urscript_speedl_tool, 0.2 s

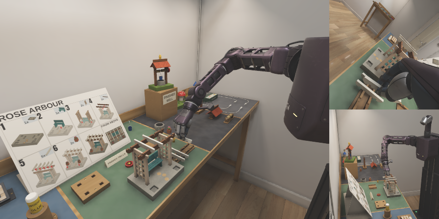R 70 378 617, -8 99 -9, -65 -12 -75, 1, tips 12 32 104, 20 45 106, 6 46 105, -8 34 48, -17 32 45. Base. Camera 471, -1 38 93, 100 3 0

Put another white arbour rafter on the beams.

speedl(in_tool([-0.006, 0.117, -0.177, 0.05, -0.02, 0.06]), a=5)
rq_move(255)
set_thumb([0.000, 0.000, 0.000])
set_index([0.000, 0.000, 0.000])
set_middle([0.000, 0.000, 0.000])
set_ring([0.000, 0.000, 0.000])
set_little([0.000, 0.000, 0.000])
set_base([0.000, 0.000, 0.00])
